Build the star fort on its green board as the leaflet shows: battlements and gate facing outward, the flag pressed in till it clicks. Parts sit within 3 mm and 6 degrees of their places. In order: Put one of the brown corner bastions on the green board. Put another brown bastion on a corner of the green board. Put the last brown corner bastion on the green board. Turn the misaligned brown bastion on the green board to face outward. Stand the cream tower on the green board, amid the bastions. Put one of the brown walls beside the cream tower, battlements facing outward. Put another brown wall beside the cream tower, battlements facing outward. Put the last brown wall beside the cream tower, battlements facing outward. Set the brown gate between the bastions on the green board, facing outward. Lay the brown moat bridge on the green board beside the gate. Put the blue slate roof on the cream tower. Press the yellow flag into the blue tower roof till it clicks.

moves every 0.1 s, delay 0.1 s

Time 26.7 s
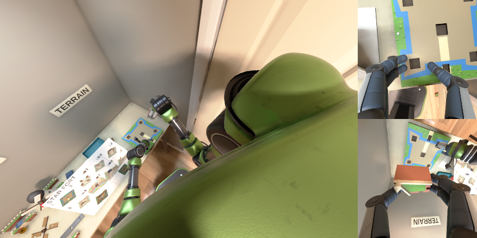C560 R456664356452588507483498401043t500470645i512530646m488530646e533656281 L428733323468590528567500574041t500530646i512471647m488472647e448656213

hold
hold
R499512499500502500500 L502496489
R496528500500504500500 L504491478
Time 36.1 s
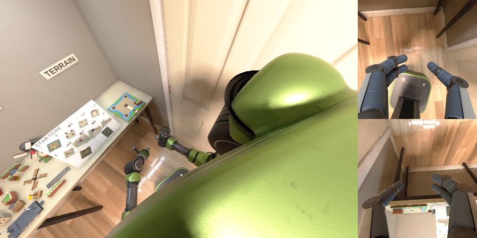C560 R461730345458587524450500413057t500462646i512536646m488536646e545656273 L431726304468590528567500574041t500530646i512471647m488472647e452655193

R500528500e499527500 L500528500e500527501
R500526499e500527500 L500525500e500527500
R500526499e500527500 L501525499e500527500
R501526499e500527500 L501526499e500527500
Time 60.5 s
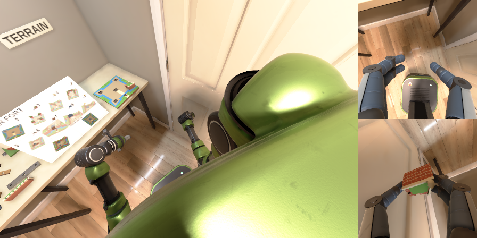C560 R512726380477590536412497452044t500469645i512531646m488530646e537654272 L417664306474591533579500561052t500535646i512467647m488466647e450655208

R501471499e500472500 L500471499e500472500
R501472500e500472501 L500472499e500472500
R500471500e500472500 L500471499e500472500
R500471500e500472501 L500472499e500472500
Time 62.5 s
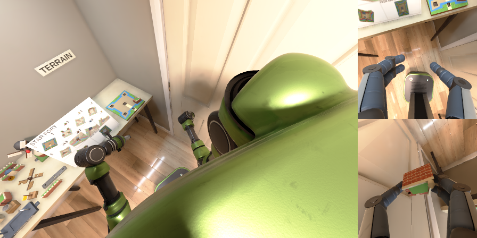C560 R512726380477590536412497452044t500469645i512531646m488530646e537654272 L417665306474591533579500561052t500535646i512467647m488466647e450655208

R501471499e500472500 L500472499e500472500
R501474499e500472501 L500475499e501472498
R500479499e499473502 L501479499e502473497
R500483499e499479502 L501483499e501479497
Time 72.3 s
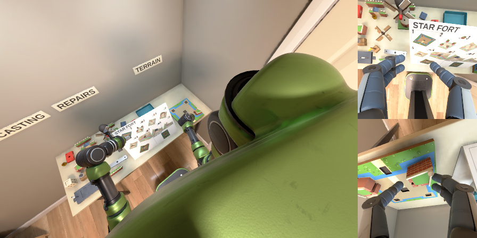C560 R517728380481590539410500456059t500462646i512537647m488537647e538655271 L417666306474591533579500561052t500535646i512467647m488466647e450656207

R567482504500520500500
R565491504500520499500
R556495504500516499500
R536497502500510499500
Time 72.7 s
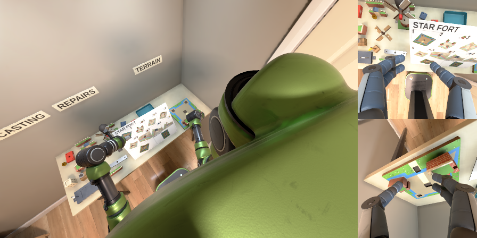C560 R538723382489590541403500476060t500461646i512538647m488538647e536655270 L416666306474591533579500561052t500535646i512467647m488466647e450656208

R519498500
hold
R502499499
hold
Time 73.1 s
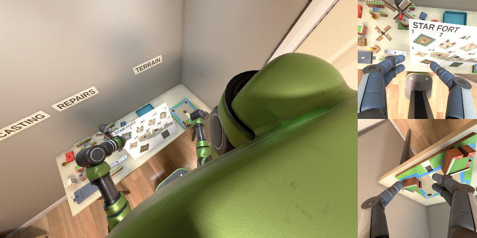C560 R543723382492590542402500480060t500461646i512538647m488538647e535655271 L417666306474591533579500561052t500535646i512467647m488466647e450656208

hold
B502500500
B510500500
B521500500
B532500500
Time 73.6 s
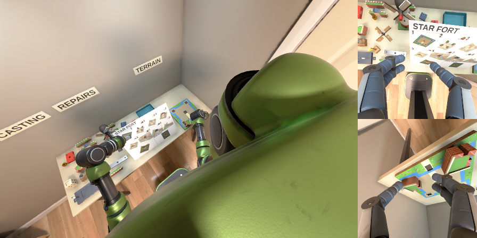C560 R542723383491590542402500480060t500461646i512538647m488538647e535655271 L416666307474590534579500561052t500535646i512467647m488466647e449656208

B541500500
B549500500
B554500500
B557500500
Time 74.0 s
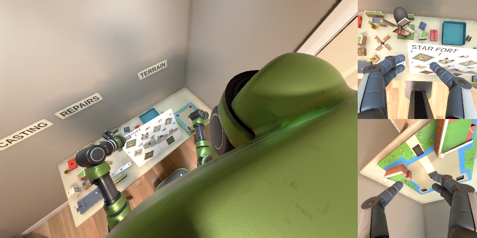C560 R542723382492590542402500480060t500461646i512538647m488538647e535655271 L416666306474591534579500561052t500535646i512467647m488466647e450656208

B557500500
B555500500
B550500500
B544500500
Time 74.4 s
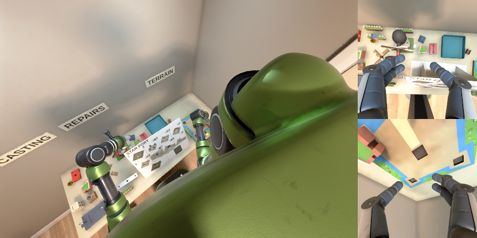C561 R543723382492591542402500480060t500461646i512538647m488538647e538655268 L417666306474591533579500561052t500535646i512467647m488466647e452656205

B537500500
B527500500
B516500500
hold
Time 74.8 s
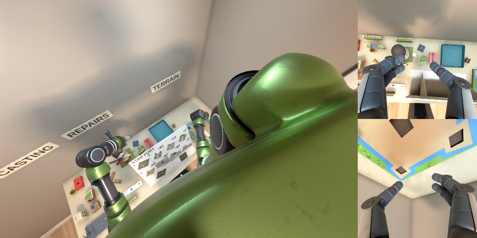C561 R544723381492591542402500480060t500461646i512538647m488538647e537655268 L417666305474591533579500561052t500535646i512467647m488466647e452656205

hold
hold
hold
hold
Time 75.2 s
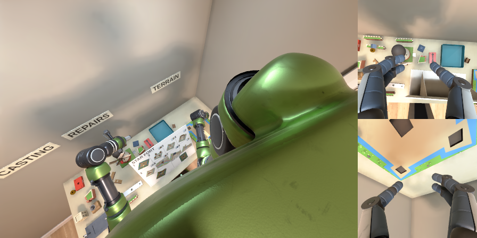C560 R542723382492590542402500480060t500461646i512538647m488538647e535655272 L416666306474590534579500561052t500535646i512467647m488466647e449656208

hold
hold
hold
hold
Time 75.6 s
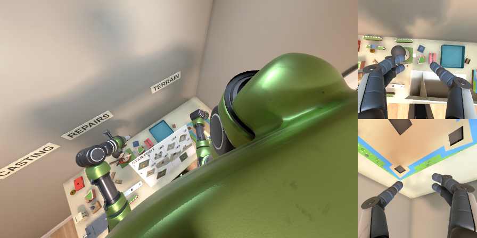C561 R543723382492591542402500480060t500461646i512538647m488538647e536655270 L417666306474591533579500561052t500535646i512467647m488466647e450656207

hold
hold
hold
hold
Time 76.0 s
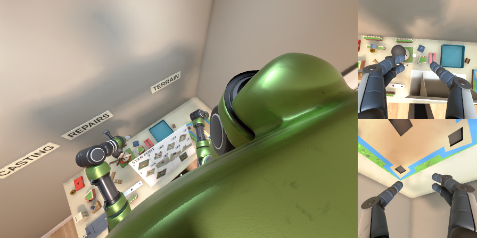C560 R542723382492590542402500480060t500461646i512538647m488538647e535655271 L416666306474591533579500561052t500535646i512467647m488466647e450656208

R487498495495503504500
R472497490490506508500
R452495485484510513500 L501499498
R439495480480513516500
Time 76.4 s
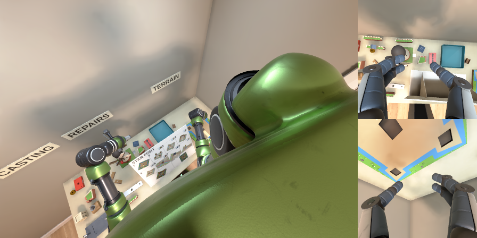C560 R537723380489592536401494485060t500461646i512538647m488538647e536655272 L417666306474591533579500561052t500535646i512467647m488466647e450656208

R430495477478514517500
R426496474477515516500
R425498471478514514500
R426499469480514512500
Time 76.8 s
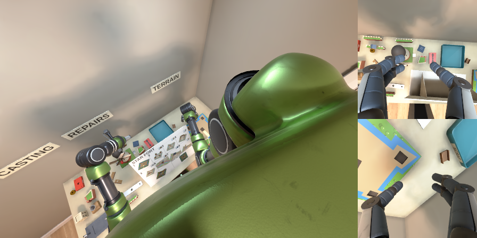C560 R511722371475596515404474507060t500461646i512538647m488538647e534656282 L417666306474591533579500561052t500535646i512467647m488466647e450656207

R427501467483513510500
R428502465484513509500
R428503463485512508500
R429503463486512508500
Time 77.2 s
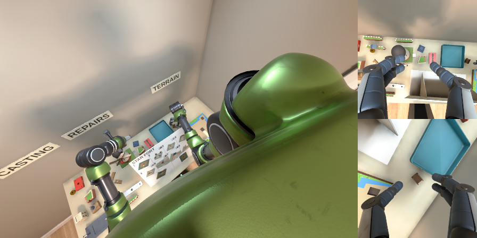C560 R487722360466594502409467527060t500461646i512538647m488538647e530655288 L417666306474591533579500561052t500535646i512467647m488466647e450656207

R429504461486512507500
R430504461486513506500
R431505458485514505500
R433505457485515504500
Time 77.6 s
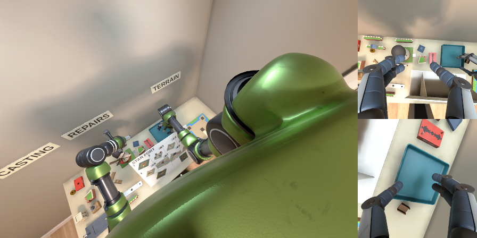C560 R464724347460591493417467544060t500461646i512538647m488538647e525654292 L417666306474591533579500561052t500535646i512467647m488466647e450656207

R434504454483516502500
R436503452482517500500
R437502450480517497500
R439502450479518495500
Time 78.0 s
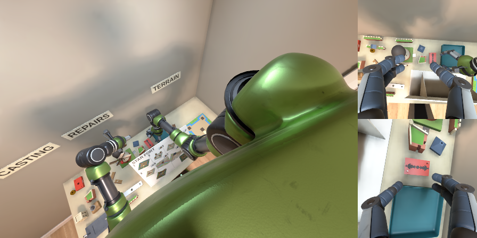C560 R442725332458589483427478564060t500461646i512538647m488538647e516652296 L417666306474591533579500561052t500535646i512467647m488466647e450656207

R446501455480517493500
R456500463483515493500
R472503475488510495500
R485507486493506497500
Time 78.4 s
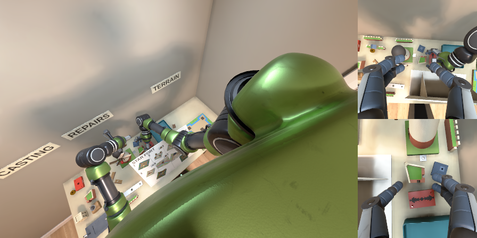C560 R427726319461588473438497579060t500461646i512538647m488538647e505648301 L417666306474591533579500561052t500535646i512467647m488466647e451656207

R495507494
R499505498
R500502500
hold
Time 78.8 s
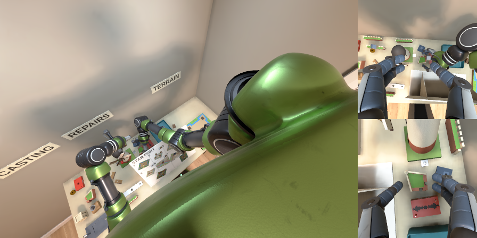C560 R425728317461588471440500580060t500461646i512538647m488538647e502647302 L417666306474591534579500561052t500535646i512467647m488466647e451656207

hold
hold
R501505499
R502511499
R502517500500501500500
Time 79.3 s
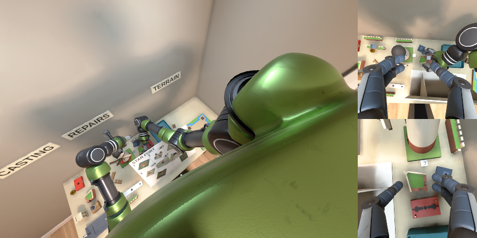C560 R425729317461587471440500580060t500461646i512538647m488538647e502646303 L417666306474591533579500561052t500535646i512467647m488466647e451656207

R502520500
R501521501
R501520500
R501516499
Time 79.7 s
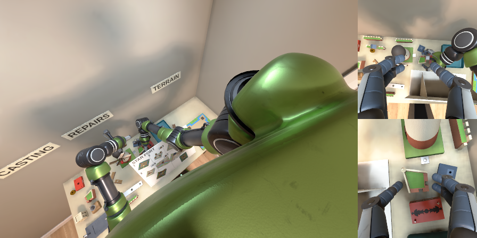C560 R425736317461587471441500580060t500461646i512538647m488538647e498644305 L417666306474591533579500561052t500535646i512467647m488466647e451656207

R501511499t500504500i500496500m500496500
Rt500510500i500495500m500490500
Rt500505500i500495500m500495500
Rt500505500i500495500m500495500
